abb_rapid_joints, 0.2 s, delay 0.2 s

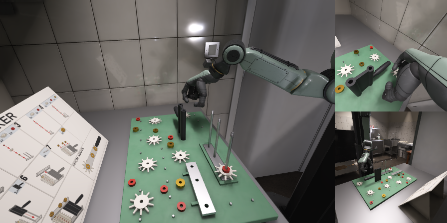R joints 16 -4 118 -12 -79 49, 539 -142 127, 24 21 -95, 50 -86 -6, 26, tips 22 25 129, 22 88 131, 8 52 90, -14 48 80. Torso joints 816. Base. Camera 631 481 422, 2 -89 -46, -100 0 -4
MoveAbsJ [15.9,-3.6,117.7,-12.0,-78.7,49.0], vmax, fine, tool0;
g_MoveTo 26.1;
Set_thumb [21.8,24.8,128.9];
Set_index [22.0,87.5,130.6];
Set_middle [8.3,52.4,89.8];
Set_ring [-13.5,48.1,79.7];
Set_torso [815.6];
Set_base [0.0,0.0,0.0];

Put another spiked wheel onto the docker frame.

MoveAbsJ [25.1,-1.3,104.7,-9.2,-63.5,46.1], vmax, fine, tool0;
g_MoveTo 26.6;
Set_thumb [21.8,24.7,128.9];
Set_index [22.2,87.4,130.6];
Set_middle [8.3,52.4,89.9];
Set_ring [-13.5,48.1,79.8];
Set_base [0.1,0.0,0.0];
